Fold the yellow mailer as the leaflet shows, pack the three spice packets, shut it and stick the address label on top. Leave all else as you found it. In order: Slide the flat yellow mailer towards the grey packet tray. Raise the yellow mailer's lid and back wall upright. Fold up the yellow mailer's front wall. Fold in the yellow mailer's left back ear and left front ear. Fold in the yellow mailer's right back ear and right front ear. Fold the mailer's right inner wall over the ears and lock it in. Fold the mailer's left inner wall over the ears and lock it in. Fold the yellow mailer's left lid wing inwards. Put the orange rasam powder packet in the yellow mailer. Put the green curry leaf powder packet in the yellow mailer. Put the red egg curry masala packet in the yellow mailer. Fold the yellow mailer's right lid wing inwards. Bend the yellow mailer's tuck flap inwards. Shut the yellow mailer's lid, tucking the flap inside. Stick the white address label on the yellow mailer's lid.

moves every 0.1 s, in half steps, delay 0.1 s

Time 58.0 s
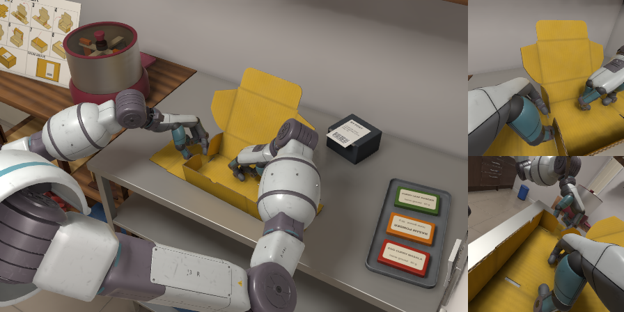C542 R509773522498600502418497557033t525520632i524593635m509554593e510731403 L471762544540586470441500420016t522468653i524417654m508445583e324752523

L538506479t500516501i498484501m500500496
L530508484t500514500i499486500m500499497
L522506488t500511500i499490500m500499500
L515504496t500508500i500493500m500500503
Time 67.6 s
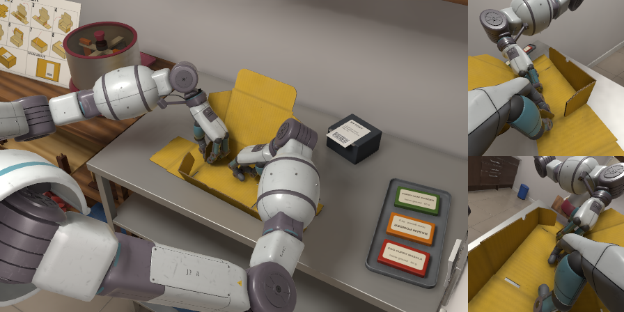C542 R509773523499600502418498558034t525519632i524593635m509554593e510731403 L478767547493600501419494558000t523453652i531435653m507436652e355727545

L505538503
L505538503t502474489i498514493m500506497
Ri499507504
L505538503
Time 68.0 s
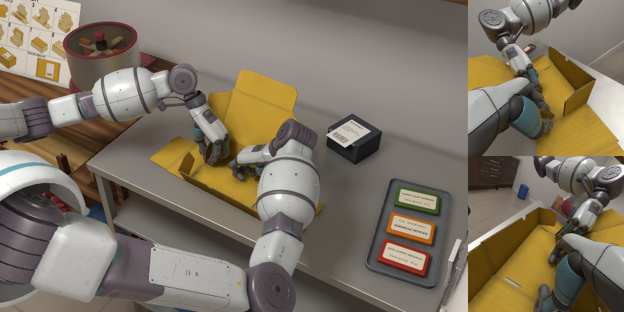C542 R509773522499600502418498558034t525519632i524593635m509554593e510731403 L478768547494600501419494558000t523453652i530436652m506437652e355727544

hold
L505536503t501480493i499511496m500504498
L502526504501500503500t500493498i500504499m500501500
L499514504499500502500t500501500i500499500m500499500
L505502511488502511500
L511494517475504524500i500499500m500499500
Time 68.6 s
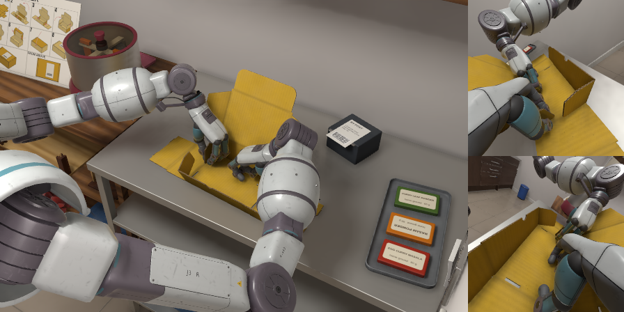C542 R509773522499600502418498558034t525519632i524593635m509554593e510731403 L478768547494600501419494558000t523455652i530435653m506436653e354728544

L513486523467502528500t501500500i500499500
L511486527461500530500t500502500i500497500m500497500
L509488530461500530500t500506500i500492500m500491500
Ri498506503 L509490530465500527500t499507500i500491501m500488500
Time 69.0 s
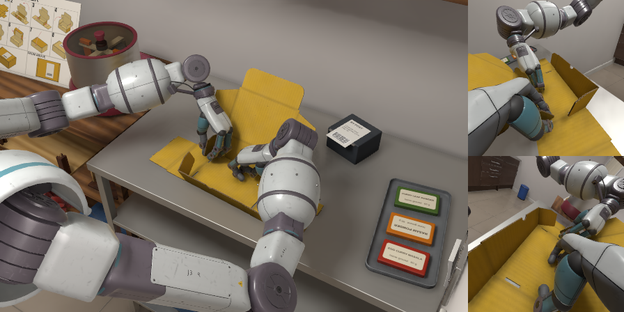C542 R509773523499600502418498558034t525519632i525593635m509554593e510731403 L478764550477595480420494560003t523456652i530433653m506433653e368722545

L511494524474500521500m500490501
L509498518483500515500t499501501i500496502m500496502
Li500498501m500500501
L506504506498502503500
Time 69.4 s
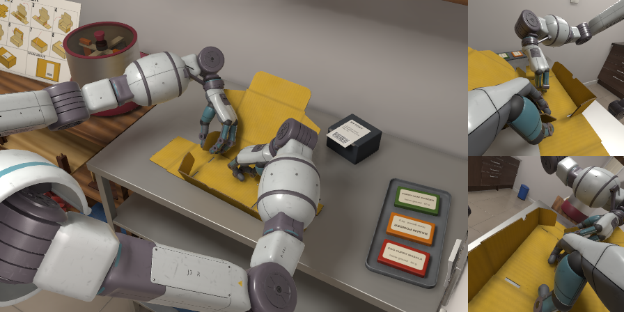C542 R509773523499600502418498557034t525519632i524593635m509554593e510731403 L479761554463584461421494561019t522463653i530424654m506422654e384714543

Li500499500
L505506503500500500500
hold
hold
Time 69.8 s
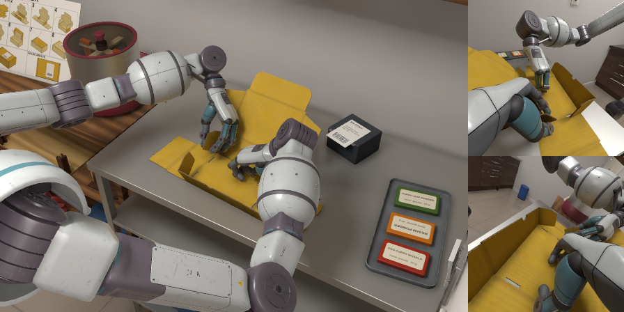C542 R509773523499600502418498557034t525519632i524593635m509554593e510731403 L479761554462584461422494562018t521462653i530423655m506423654e384713543

L504506505494500506500t500498500i500502500m500501500
L506506506486500510500t500494500i500505500m500505500
Ri498505504 L508506506
Lt500495500i500505500m500505500
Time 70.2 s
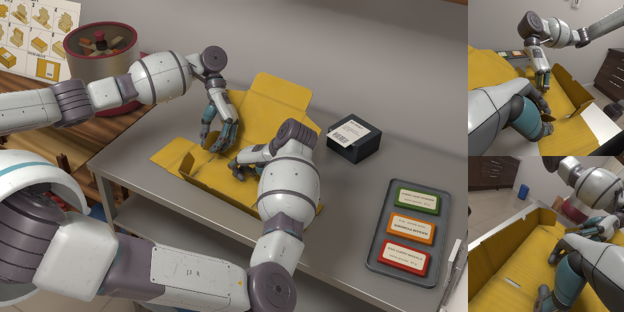C542 R509773523499600502418498557034t525519632i524593635m509554593e510731403 L478761554460581457422494562015t522460653i530424655m506424654e387712542

Ri499505504 Lt500495500i500505500m500505500
Lt500495500i500505500m500505500
L505508503499500502500t500495500i500506500m500505500
Lt500495498i500503499m500502499
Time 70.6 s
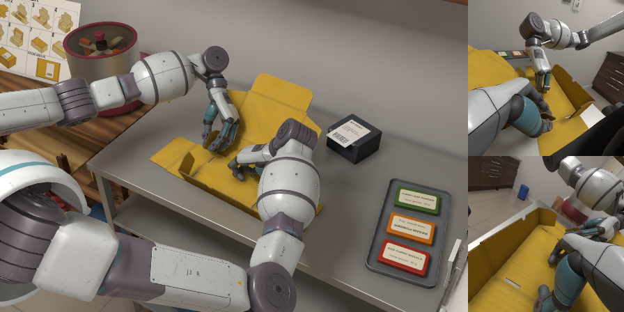C542 R509773523499600502418498558034t525519632i524592635m509554593e510731403 L479761554459580456422494562003t522454654i530431655m506430655e388711541

Lt501484494i499509496m500505497
L503508502t503474489i499515493m500509495
L503508499503500499500t503471487i499517492m500511494
Ri498506503 L502510497508500496500m501512495e472510510
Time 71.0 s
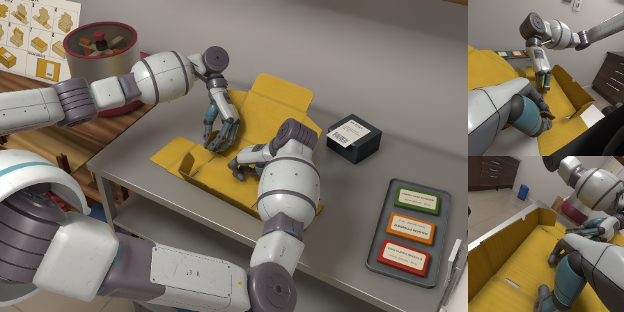C542 R509773523499600502418497558034t525519632i524592635m509554593e510731403 L479761554459580456422495562000t521451653i530434654m506430655e388711541

L500512493516502491500i499517492
L499514490519502489500t503473488m501511495
L499516487522500486500
L500518486523500484500
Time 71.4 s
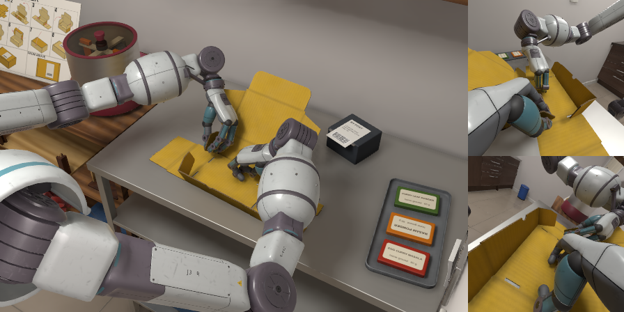C542 R509773523499600502418498557034t525519632i524593635m509554593e510731403 L478761552466588466421494561000t521451652i529434654m506431654e377716544

L500520486525502483500
L500522486525502483500
L502524487525500483500
L503524488525502483500
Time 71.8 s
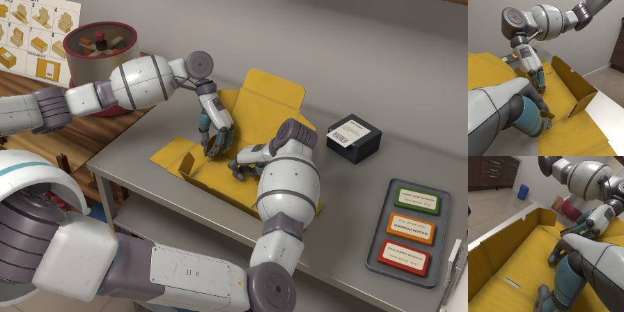C542 R509773523499600502418498558034t525519632i524593635m509554593e510731403 L478763550478596481420493560000t522451652i529434654m506433654e367721545

L503524488523502484500
L504526491519502486500
L505530496512502493500i500519492m501506497
L506536499
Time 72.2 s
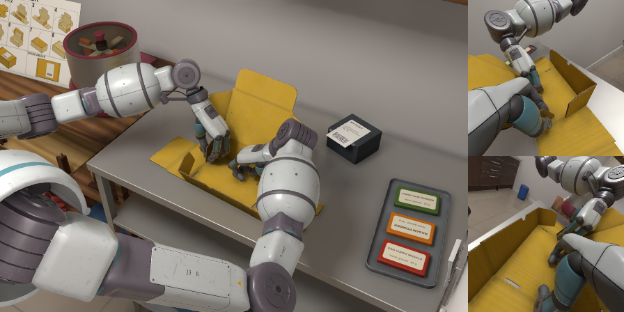C542 R509773523499600502418498558034t525519632i524593635m509554593e510731403 L478766547492600499419494558000t522451652i528433654m506434653e356726545

L507542504
L506544506
L504542508
hold
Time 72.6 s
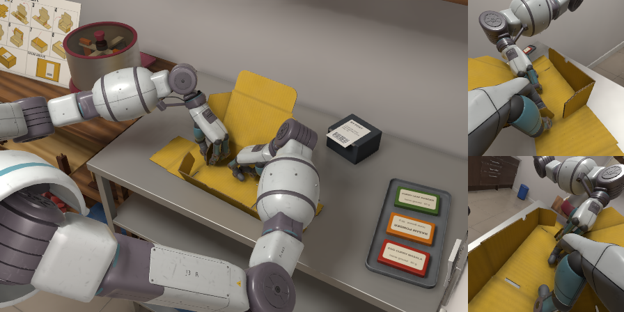C542 R509773523499600503418497558034t525519632i524593635m509554593e510731403 L478767546494600500419495558000t522451652i526433654m506435652e355727544

hold
R502518497t501489507i497511508 L501540506499500504500
R502492497t498484512i495517514 L498538503501500503500
R503468499t496479515i496520518 L497538505501500503500
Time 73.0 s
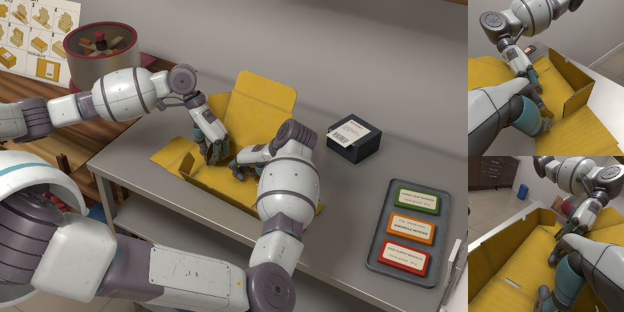C542 R509772522498600502418498558037t525516633i524594636m509554593e510731403 L478767546495600500419496558000t522451652i526433654m506435652e354728544

R503454499499502502500t499483511i499510514
R514432486494516501500t501498508i501504506
R528418466492532502500t500503505i501501501
R539424452488544507500t499503503i500506499 L499538504501502506500
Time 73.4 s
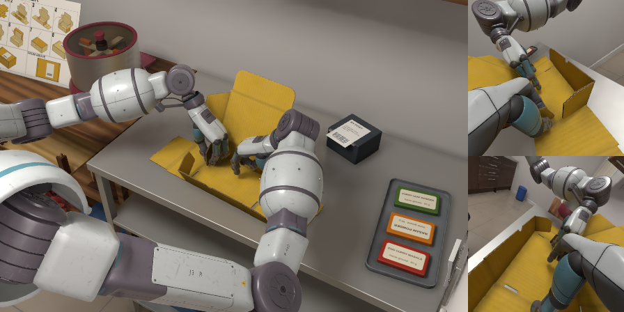C542 R510759519498600500423499564065t524498651i521611656m509554593e515727398 L478767546496600500418497557000t522451652i526434654m506435652e353728544

R546440444488550511500t498498501i500509499
R555462443487552516500t499492501i501507501
R561482440488552521500t499489500i500508500
R566496440488552526500t500490499i500509498
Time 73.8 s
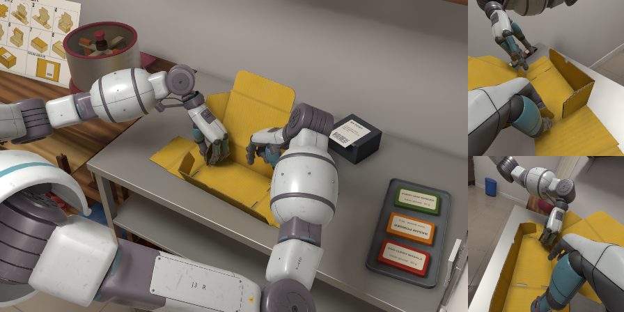C542 R519746506489599494452500587073t521494653i521621655m509554593e518723382 L478767546497600500418497558000t522451652i526434654m506435652e353728544

R567500442490552527500i500507498e506486422
R566502450491550528500
R568508459493550529500
R574518472493548532500t500499500
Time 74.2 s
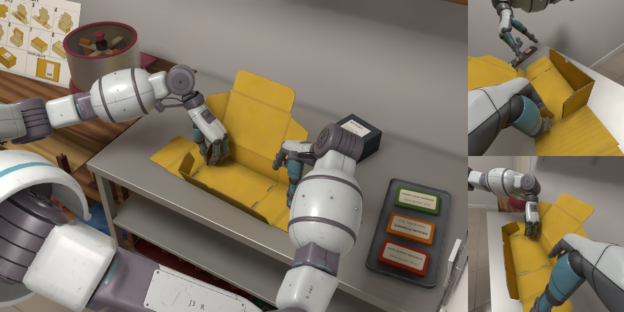C542 R530744495470595495483500599084t521487652i521628653m509554593e519721370 L478767546497600500418497558000t522451652i526434654m506436652e353728544

R576528490492546531500
R566544527488536521500
R544560560485526512500
R508574575481510507500
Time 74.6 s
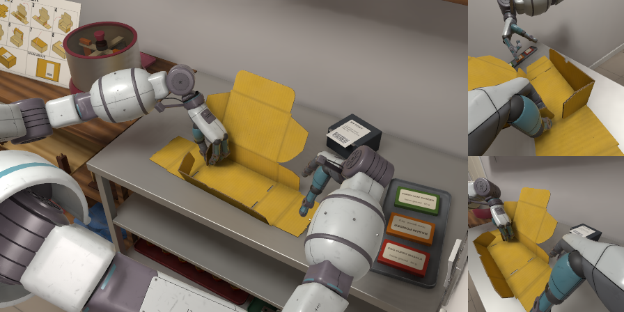C542 R545750494449586503518507598086t521486652i522629653m509554593e518723372 L478767546497600500418497558000t522451652i526434654m506436652e353728544

R475578563481494504500
R460550521483480501500
R459514482486474500500
R459494471488478499500
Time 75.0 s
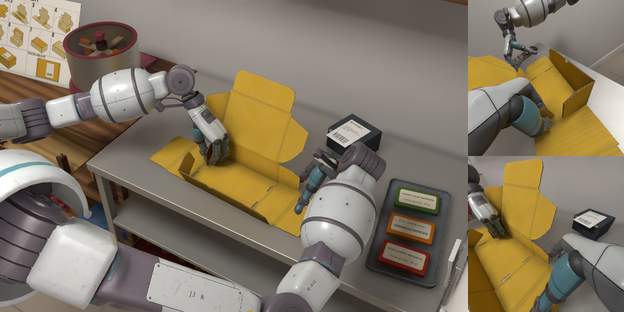C542 R540761502446584491514519597085t521486652i522629653m509554593e517725382 L478767546497600500418497558000t522451652i526434654m506436652e353728544

R453492476492482502500
R446492484493492503500
R442494486494504501500
R450502489500522500500
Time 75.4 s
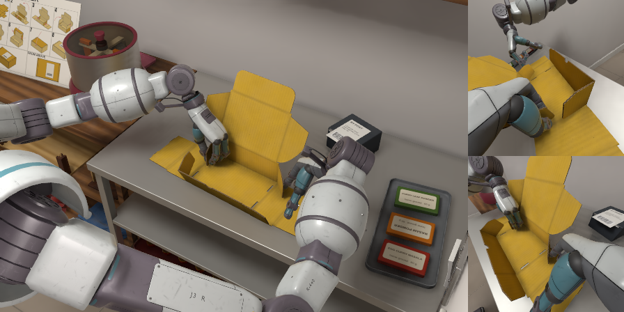C542 R528758495448583480503526597086t521486652i521630652m509554593e517724377 L478767546497600500418497558000t522451652i526434654m506436652e353728544

R461506491507536500500
R468516493519546496500i501499500e481504391
R469522496530550491500e473502377
R478520497527538492500i501500500e470506404 Le503500499
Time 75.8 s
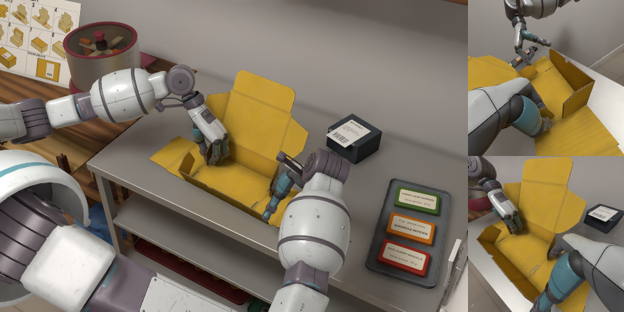C542 R520759494447585497526519595085t521486652i521629653m509554593e515726362 L478767546497600500418497558000t522451652i526434654m506436652e353728544

R489512502515518496500
R501506506506506499500i501500501
hold
hold
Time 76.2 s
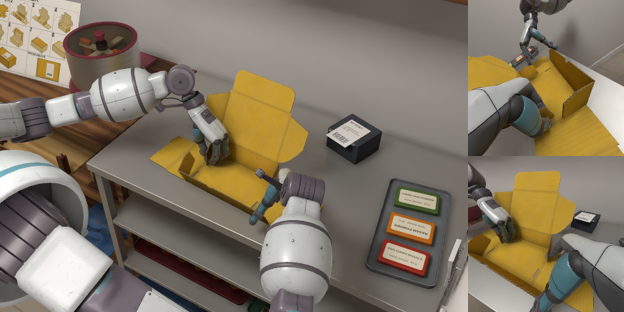C542 R517761494453587517543506590086t522486652i522630653m509554593e510727350 L478767546497600500418497558000t522451652i526434654m506435652e353727545

R519510518506500499500t500504501i500498501
R532514531511504495500t500507501i500496501
R531514533508510496500t500504501i500494501
R522512529503516499500t499502501i499491501
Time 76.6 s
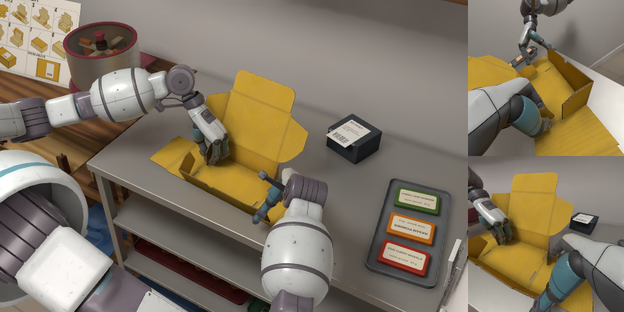C542 R521762497455587522545501589081t522488652i522625654m509554593e509729352 L478767546497600500418497558000t522451652i526434654m506436652e353727545

R517508525500518500500i500490500
R512506525500516500500i500489500
R510504525500514500500t500508502i500497501m500500499
R507504526500514500500t501521504i501488502m500500496
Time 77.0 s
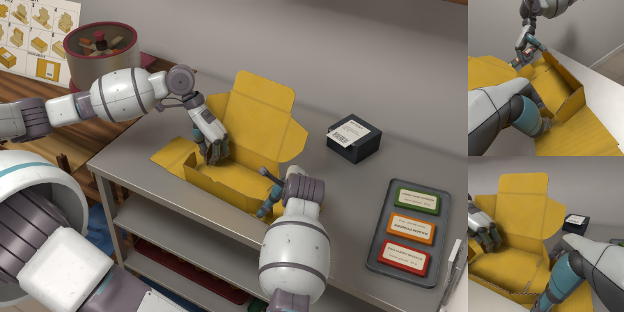C542 R524762501458586527554500584076t521488652i522614655m509554593e509731354 L478767546497600500418497558000t522451652i526434654m506435652e353727545

R497506522500510500500t501532505i501477502
R488506518500506500500t501530503i502474500m500500496
R481506518500506500500t502524500i502479498m500500496
R476504522498506499500t502516498i502488498m500500496
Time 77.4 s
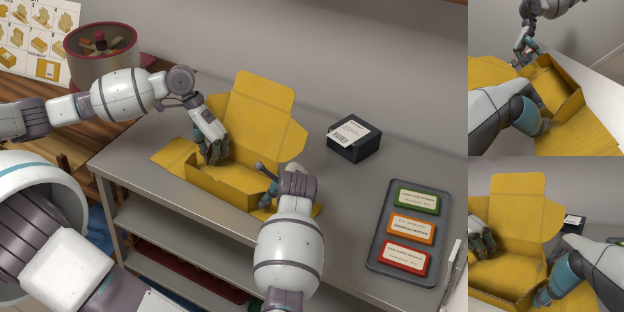C542 R523762505459586531560500580040t520513657i522594657m509554589e507734356 L478767546497600500418497558000t522451652i526434654m506435652e353727545

R471504526498508499500t502514495i501490496m500500496
R468504527500508500500m500500496
R469506525499506502500t501503497i500502499m500500496
R474506521499506502500t501491500i499513502m500500496
